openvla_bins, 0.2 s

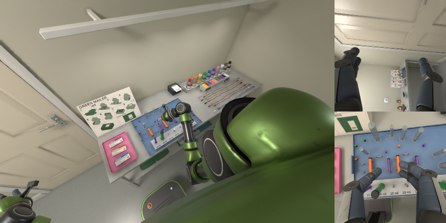R -29 47 851, -30 16 94, 84 -43 34, 38, tips 0 -28 145, 12 27 147, -12 27 147. L -643 297 416, -92 -30 24, 0 62 78, 126, tips 0 75 145, 12 -74 147, -12 -74 147. Base. Head -33 52. Camera 899, 0 -62 -78

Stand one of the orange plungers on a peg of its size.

96 141 134 106 140 119 76 128 128 128 128 128 128 128 128 128 128 128 128 128 128 128 255 128 128 128 128 128 128 128 128 128 128 128 128 128 128
